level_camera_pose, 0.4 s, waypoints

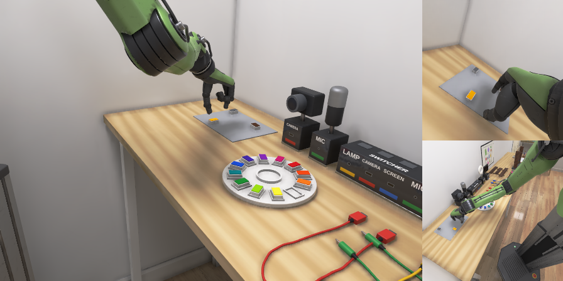R 31 320 968, 4 99 11, 80 -9 59, 29, tips 15 16 124, 15 77 126, 7 43 74, -10 40 66. Base. Camera 1245, 1 41 91, 100 -3 0
R508580492504599511580491559029t500500500i500500500m500500500r500500500 B500500500

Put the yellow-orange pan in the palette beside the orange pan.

R506588504497600509584498555029m500500499
